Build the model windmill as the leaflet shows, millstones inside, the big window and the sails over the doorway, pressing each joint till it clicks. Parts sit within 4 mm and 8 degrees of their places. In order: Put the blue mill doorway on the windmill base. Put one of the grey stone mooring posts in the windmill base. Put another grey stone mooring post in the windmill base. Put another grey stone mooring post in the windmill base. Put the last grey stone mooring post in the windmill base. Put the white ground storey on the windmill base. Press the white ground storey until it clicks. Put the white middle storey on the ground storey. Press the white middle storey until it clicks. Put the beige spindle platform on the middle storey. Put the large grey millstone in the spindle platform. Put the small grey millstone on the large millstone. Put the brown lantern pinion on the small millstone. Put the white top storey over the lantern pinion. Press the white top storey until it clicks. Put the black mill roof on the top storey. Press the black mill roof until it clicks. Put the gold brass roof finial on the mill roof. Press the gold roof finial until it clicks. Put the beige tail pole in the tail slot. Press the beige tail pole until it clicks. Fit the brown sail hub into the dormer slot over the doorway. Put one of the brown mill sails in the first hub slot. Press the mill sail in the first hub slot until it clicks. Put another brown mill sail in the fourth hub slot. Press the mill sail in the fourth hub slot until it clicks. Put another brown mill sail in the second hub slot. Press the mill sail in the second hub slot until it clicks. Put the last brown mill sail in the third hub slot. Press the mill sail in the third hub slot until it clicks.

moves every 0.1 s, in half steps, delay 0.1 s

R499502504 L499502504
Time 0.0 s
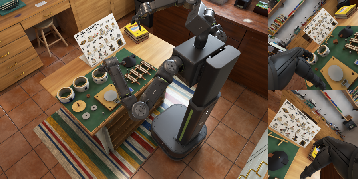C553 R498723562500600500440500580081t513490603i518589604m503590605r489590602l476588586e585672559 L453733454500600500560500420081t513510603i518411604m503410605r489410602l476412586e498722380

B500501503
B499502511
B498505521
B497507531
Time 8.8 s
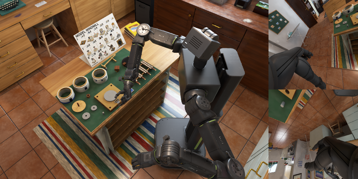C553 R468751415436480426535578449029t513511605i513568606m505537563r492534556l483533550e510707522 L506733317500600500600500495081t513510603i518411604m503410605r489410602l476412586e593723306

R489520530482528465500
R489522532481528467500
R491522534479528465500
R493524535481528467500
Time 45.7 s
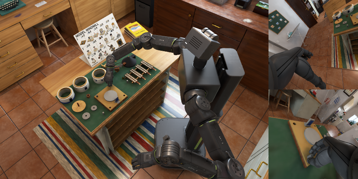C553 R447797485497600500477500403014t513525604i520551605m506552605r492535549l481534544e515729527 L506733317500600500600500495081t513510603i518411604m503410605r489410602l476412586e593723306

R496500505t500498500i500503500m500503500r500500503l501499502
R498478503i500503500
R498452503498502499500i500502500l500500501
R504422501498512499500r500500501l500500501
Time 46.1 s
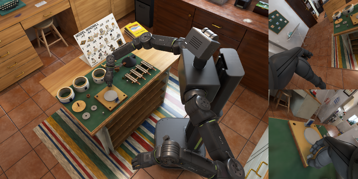C553 R447796486497600500477500403022t513522604i520557605m506557605r492535553l482532548e516728528 L506733317500600500600500495081t513510603i518411604m503410605r489410602l476412586e593723306

R514402501498524499500r500500501l500500501e530424555
R534390502500534497500l500500501
R553386501500538497500r500499501
R567386500500540497500l500501501
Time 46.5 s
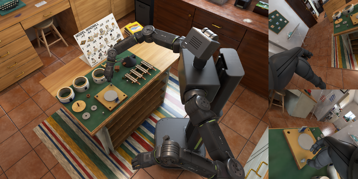C553 R449780485497600501466500406024t513521604i520558605m506557605r492535554l482532549e520718536 L506733317500600500600500495081t513510603i518411604m503410605r489410602l476412586e593723306

R572388499498540499500
R574392500497538498500r500499501e571426549
R570398499497536498500
R558414501498532496500
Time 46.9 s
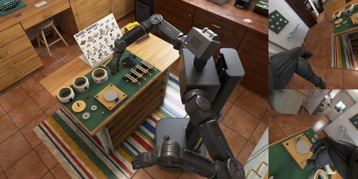C553 R461760485498600501445500416024t513521604i520558605m506557605r492534555l482533550e533705547 L506733317500600500600500495081t513510603i518411604m503410605r489410602l476412586e593723306

R543436501500524497500
R522462502500514497500
R508484503
hold
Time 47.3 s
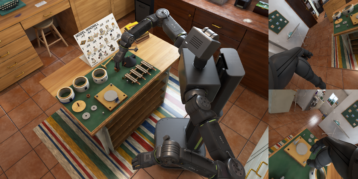C553 R470747485499600501433500426024t513521604i520558605m506557605r492533555l482533550e541699551 L506733317500600500600500495081t513510603i518411604m503410605r489410602l476412586e593722306

hold
R498504503500500500500
hold
hold
hold
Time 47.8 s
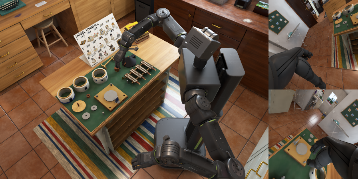C553 R471747485499600501432500427024t513521604i520558605m506557605r492533555l482533550e541699551 L506733317500600500600500495081t513510603i518411604m503410605r489410602l476412586e593722306

R496502502 B500502498
B500506491
R497502500 B501512481
B502519472
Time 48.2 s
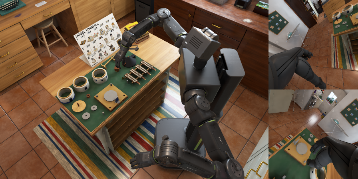C553 R472747485499600501431500428024t513521604i520558605m506557605r492533555l482533550e542699551 L504733318500600500600500493081t513510603i518411604m503410605r489410602l476412586e592722305

B503525463
B503531454
B504536445
B505541439
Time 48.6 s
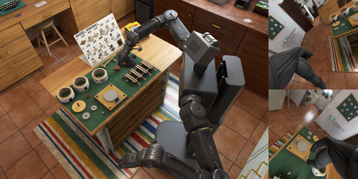C553 R477747488499600501422500437024t513521604i520558605m506557605r492533555l482533550e554698545 L489733317500600500598500481081t513510603i518411604m503410605r489410602l476412586e576722295

B506545433
B506548428
B507550424
B508551421
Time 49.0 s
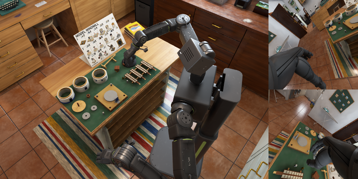C553 R487748491500600501411500455024t513521604i520558605m506557605r492533555l482533550e574698531 L462734322500600499592500461081t513510603i518411604m503410605r489410602l476412586e546722282

B508553420
B507553420
B506552421
B506551423
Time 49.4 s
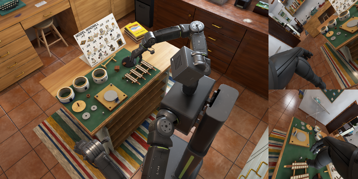C553 R499747491500600501403500477024t513521604i520558605m506557605r492533555l482533550e593698510 L435734333500600500580500440081t513510603i518411604m503410605r489410602l476412586e507723275

B506549427
B506545432
B505541438
B504537444
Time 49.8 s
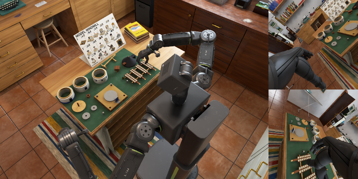C553 R510747490500600501400500499024t513521604i520558605m506557605r492533555l482533550e606698486 L412734349500600500565500424081t513510603i518411604m503410605r489410602l476412586e470723276

B504532452
B503526461
B502520470
B501514479
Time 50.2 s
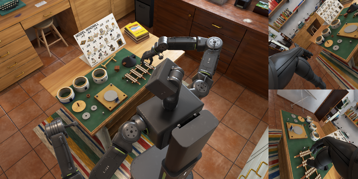C553 R516747488500600501401500513024t513521604i520558605m506557605r492533555l482533550e611698470 L400734362500600500554500416081t513510603i518411604m503410605r489410602l476412586e445723282

B500508488
hold
hold
hold
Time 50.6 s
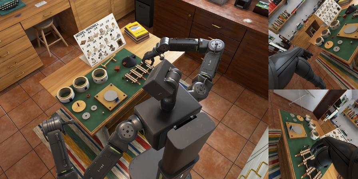C553 R518747487500600501401500516024t513521604i520558605m506557605r492533555l482533550e613698464 L398734364500600500551500414081t513510603i518411604m503410605r489410602l476412586e439723284

hold
hold
hold
hold
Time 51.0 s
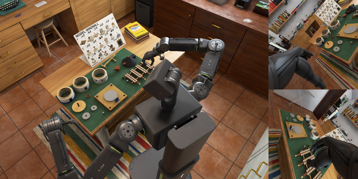C553 R518747487500600501401500516024t513521604i520558605m506557605r492533555l482533550e612698465 L398734365500600500551500414081t513510603i518411604m503410605r489410602l476412586e439723284

hold
R486516502t500499500i500501500m500501500
R468534505500502500500
R444556512
R428570517500504500500
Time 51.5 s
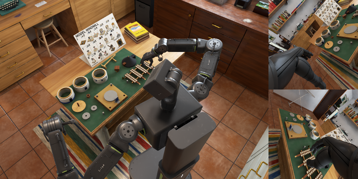C553 R515751488501600501401500516025t513521604i520559605m506558605r492533555l482533550e610698466 L399734364500600500551500414081t513510603i518411604m503410605r489410602l476412586e439723284

R415578517
R411580516500504503500e401522531
R409580517500504503500e398526526
R409582517
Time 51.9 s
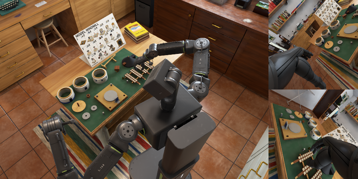C553 R500764491501600500402501518026t513520604i520559605m506558605r492533555l482533550e595701472 L398734365500600500551500414081t513510603i518411604m503410605r489410602l476412586e439723284

R412584517502504501500
R416588515502504501500
R428592514502506501500
R439592513
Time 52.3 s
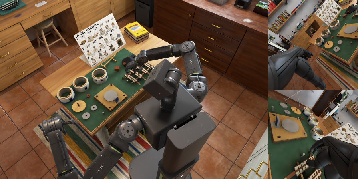C553 R485779494501600499402501520026t513520604i520559605m506558605r492533555l482533550e578708475 L398734365500600500551500414081t513510603i518411604m503410605r489410602l476412586e439723284

R460580509502504504500e442548492
R476564504
R492538501
R500518500502502501500
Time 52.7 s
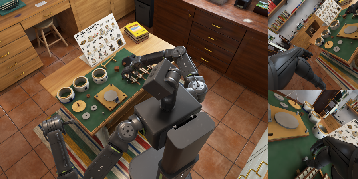C553 R478792495500600499402500522026t513520604i520559605m506558605r492533555l482533550e567717474 L398734365500600500551500414081t513510603i518411604m503410605r489410602l476412586e439723284

hold
R503500500
hold
hold
hold
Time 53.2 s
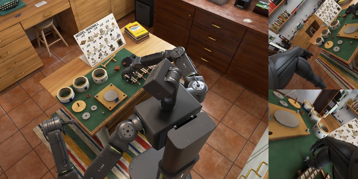C553 R477794496500600500403500523026t513520604i520559605m506558605r492533555l482533550e566718474 L398734364500600500551500414081t513510603i518411604m503410605r489410602l476412586e439723284

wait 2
R502496497
R504494495
R504494495
hold
R504498498
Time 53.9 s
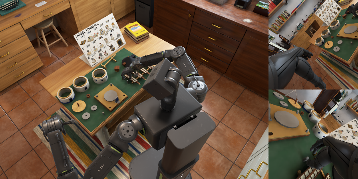C553 R478793495500600500403500523026t513520604i520559605m506558605r492533555l482533550e566717474 L398734365500600500551500414081t513510603i518411604m503410605r489410602l476412586e439723284

hold
hold
R503514502
R503528502t500502500i500498500m500497500
R503538502t500504500i500496500m500495500
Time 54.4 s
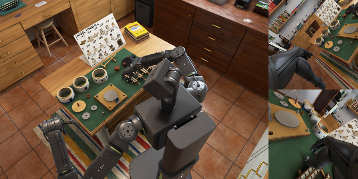C553 R478794495500600500403500523025t513520604i520559605m506558605r492533555l482533550e566718474 L398734364500600500551500414081t513510603i518411604m503410605r489410602l476412586e439723284

R503538502t500504500i500496500m500495500
R503526500t500504500i500496500m500495500
Rt500503500i500496500m500495500
Rt500503500i500496500m500495500
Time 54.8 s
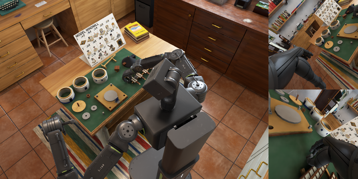C553 R478800496500600500403500523015t513525604i520554605m506552605r492533555l482533550e565722473 L398734365500600500551500414081t513510603i518411604m503410605r489410602l476412586e439723284

Rt500503500i500495500m500495500
Rt500504500i500495500m500495500
Rt500504500i500495500m500499500
Rt500499500i500495500
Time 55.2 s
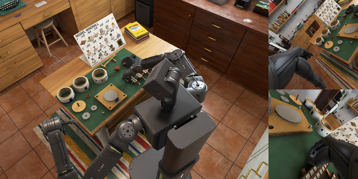C553 R478800496500600500403500523008t513528605i520548605m506547606r492533555l482533550e565722473 L398734364500600500551500414081t513510603i518411604m503410605r489410602l476412586e439723284

R503500500i500495500
Rt500504499i499499499m499496499
Rt501510498i499499499m499495499r500500498l500500498
Rt501509498i499500499m500496499
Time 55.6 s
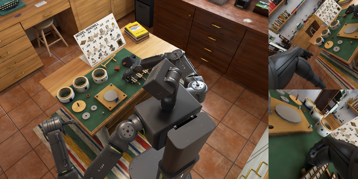C553 R478800496500600500403500523006t513527605i520545605m505547606r492533555l482533550e565722473 L398734364500600500551500414081t513510603i518411604m503410605r489410602l476412586e439723284

Rt500507498r500500497
R501484498t499505499i500497499m500496498l501500498
R501456498r500500498
R499434482r500501498l500501498e512450507
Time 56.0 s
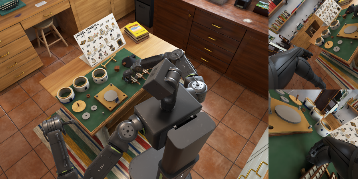C553 R478799496500600500403500523005t513529605i520546605m505547606r492533552l482533547e565722473 L398734365500600500551500414081t513510603i518411604m503410605r489410602l476412586e439723284

R496426448t500506498i499498499e509438507
R491438411t500507498l500501499
R485460384t500508497i499498499m500495497r500501499l500500499
R482486368i499497499r500501498
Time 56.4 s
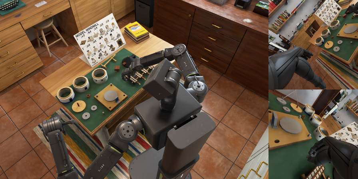C553 R476788486500600500403500523005t513529605i520546605m505547606r492534551l482534546e567713474 L398734364500600500551500414081t513510603i518411604m503410605r489410602l476412586e439723284

R482510365l500500499
R485526384
R491538416
R496534451
